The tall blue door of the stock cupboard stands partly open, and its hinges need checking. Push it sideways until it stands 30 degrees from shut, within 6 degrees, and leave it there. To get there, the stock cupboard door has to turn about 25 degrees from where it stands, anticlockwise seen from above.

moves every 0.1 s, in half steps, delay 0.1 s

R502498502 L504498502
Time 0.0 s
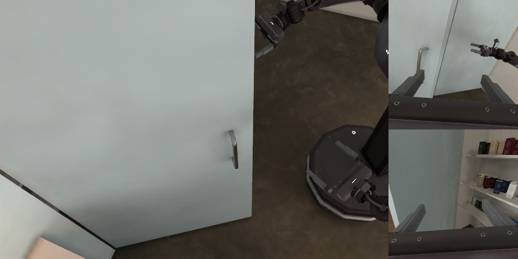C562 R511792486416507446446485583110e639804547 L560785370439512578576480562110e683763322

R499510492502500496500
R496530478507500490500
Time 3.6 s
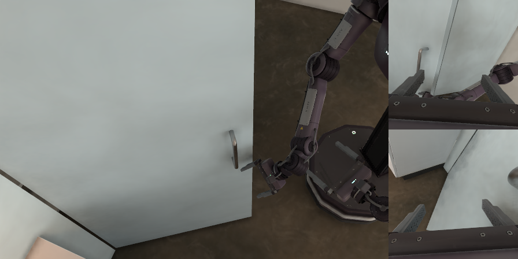C562 R508876385426567496453452575110e578804465 L560785370439512578576480562110e683762322

R495496536
R495498538
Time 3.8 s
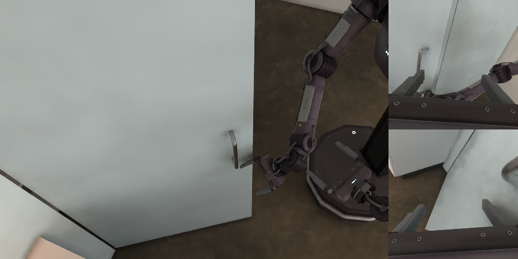C562 R508876389426567497453452575110e577805469 L560785370439512578576480562110e683762322

R493498542
R490500553500502498500
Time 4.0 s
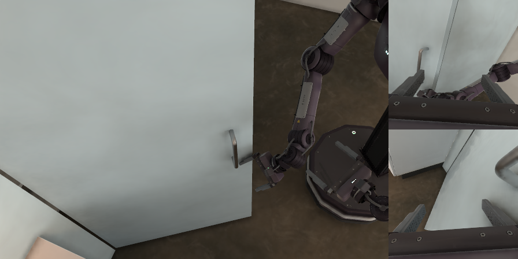C562 R507876392426567496453453574110e575806473 L560785370439512578576480562110e683763322

R488498561e494512552
R485498567500500498500
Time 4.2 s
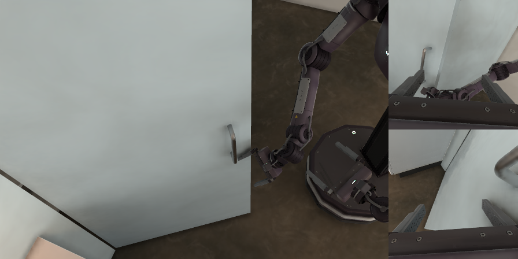C562 R506876398427568496453453575110e574807479 L560785370439512578576480562110e683762322

R483498575500500496500
R480498577
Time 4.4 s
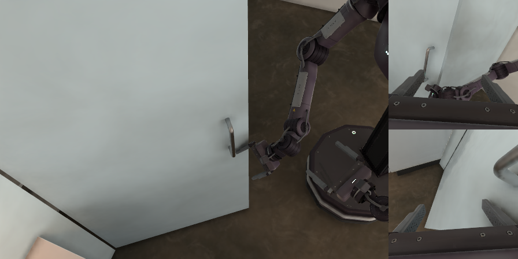C562 R504876407428569497452453574110e573808490 L560785370439512578576480562110e683763322

R476500576
R477500575500500496500
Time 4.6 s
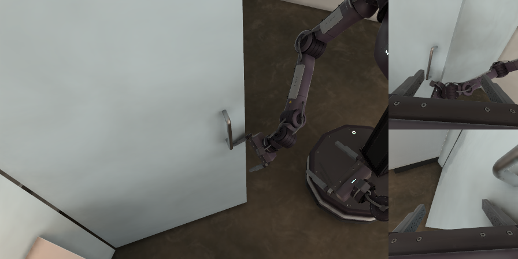C562 R502876414428569497452453574110e572808494 L560785370439512578576480562110e683763322

R475498574
R473498574498502496500e510504553
